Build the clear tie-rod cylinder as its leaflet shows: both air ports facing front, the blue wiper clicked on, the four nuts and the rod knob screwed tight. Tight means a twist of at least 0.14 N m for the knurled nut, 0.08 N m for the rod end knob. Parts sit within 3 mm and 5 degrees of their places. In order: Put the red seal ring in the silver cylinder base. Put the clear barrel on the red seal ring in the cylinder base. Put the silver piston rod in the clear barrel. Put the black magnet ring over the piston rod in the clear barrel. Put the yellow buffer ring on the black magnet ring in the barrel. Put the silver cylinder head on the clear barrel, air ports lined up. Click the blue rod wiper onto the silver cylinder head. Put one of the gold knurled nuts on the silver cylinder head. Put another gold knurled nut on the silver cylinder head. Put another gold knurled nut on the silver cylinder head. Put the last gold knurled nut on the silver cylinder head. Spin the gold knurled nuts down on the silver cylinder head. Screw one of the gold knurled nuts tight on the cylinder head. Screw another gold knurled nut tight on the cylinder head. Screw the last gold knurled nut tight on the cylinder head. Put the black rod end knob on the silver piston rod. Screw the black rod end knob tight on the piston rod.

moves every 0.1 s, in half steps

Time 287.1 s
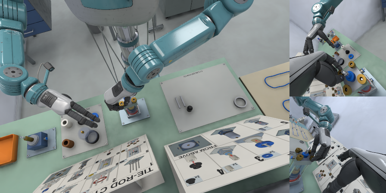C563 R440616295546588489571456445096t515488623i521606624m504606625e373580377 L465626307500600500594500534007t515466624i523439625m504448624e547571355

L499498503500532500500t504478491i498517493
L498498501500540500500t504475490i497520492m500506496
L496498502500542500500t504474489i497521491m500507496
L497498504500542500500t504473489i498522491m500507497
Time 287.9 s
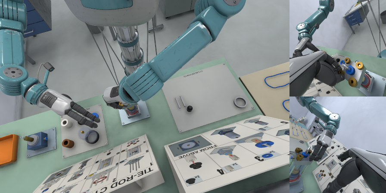C563 R440616295546588489571456445096t515488623i521606624m504606625e373580377 L465626307499600500598501481006t516465624i521439626m504450624e538568349

L498498505501542497500
L500498504500542500500t502473488m500504498
L500500504500540500500
L501500506502540499500
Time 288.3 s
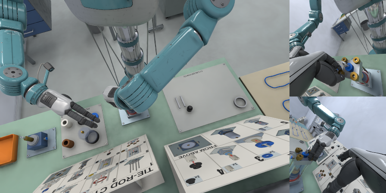C563 R440616295546588489571456445096t515488623i521606624m504606625e373580377 L464626307499600500588501453006t517465624i521438626m504451624e530566345

L501498506501542497500
L501500506501542497500
L501500506499540498500
L501498506500526500500t500473488i499523490m500502499
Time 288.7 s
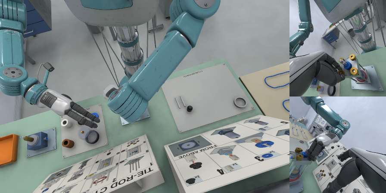C563 R439616295546588489571456445096t515488623i521606624m504606625e373580377 L464626307499600500571500430005t518465624i521438626m504451623e520564342

hold
hold
Li494520492
hold
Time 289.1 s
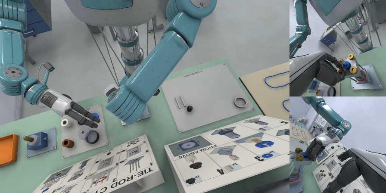C563 R440616295546588489571456445096t515488623i521606624m504606625e373580377 L464626307499600500568501427004t517465624i526441625m504451624e519563342

L499500503500500500500
L498500501
hold
hold
